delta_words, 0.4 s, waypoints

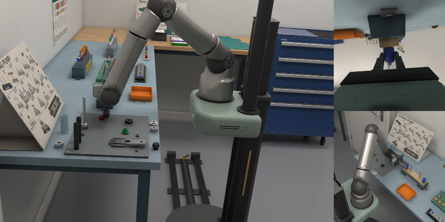R -220 515 1521, -22 17 96, -98 0 -22, 28. Base. Camera 598, 3 37 93, 100 -7 0

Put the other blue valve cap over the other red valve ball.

R right 0 tipaway 0 open 13 B500500500
